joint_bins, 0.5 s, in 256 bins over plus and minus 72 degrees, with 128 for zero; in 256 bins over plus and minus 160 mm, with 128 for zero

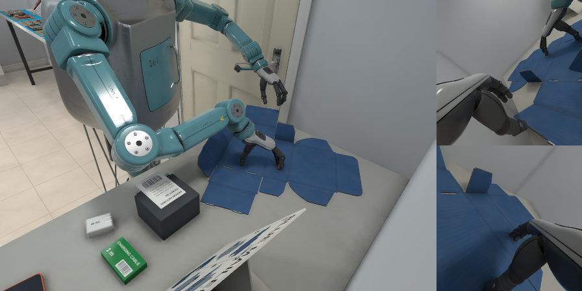R joints 45 26 -65 99 18 -68 51, 496 -71 15, 3 1 -100, 97 26 3, 96, tips 16 -12 122, 21 106 124, 4 106 125. L joints 52 71 -73 114 41 -23 31, 478 252 87, 25 -15 -96, -80 52 -29, 55, tips 19 -13 125, 21 -83 125, 4 -83 125. Torso joints 362. Base. Camera 550 -751 555, -23 78 -58, 95 30 3

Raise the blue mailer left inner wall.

128 128 128 128 128 128 128 235 128 128 128 128 128 128 128 128 128 148 122 94 105 186 150 79 151 128 128 128 128 128 128 128 128 128 128 128 128 128
